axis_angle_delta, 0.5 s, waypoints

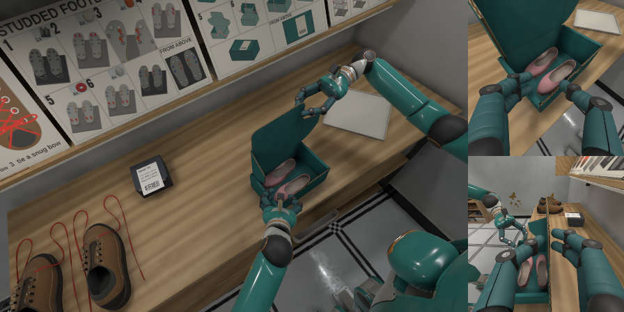R 591 -91 1072, 1 97 -24, 100 0 2, 9, tips 0 -10 146, 12 16 146, -12 15 146. L 464 86 912, 58 -58 -57, -71 -70 -1, 41, tips 0 30 145, 12 -29 147, -12 -29 146. Base. Camera 250 319 1636, 49 -23 -84, -55 -83 -10

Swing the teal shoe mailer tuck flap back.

right position: -2.0 0.0 -0.3; rotation: -0.03 -1.00 0.06 22.2; gripper: 0.0; thumb: 0.0 0.5 0.0; index: 0.0 -0.2 0.1; middle: 0.0 -0.9 0.0
left position: -0.1 0.1 -0.7; rotation: -0.05 0.99 0.14 1.1; gripper: 4.2; thumb: 0.0 -0.1 0.0; index: 0.0 0.1 0.0; middle: 0.0 -0.1 0.1
base: 0.0 0.0 0.0
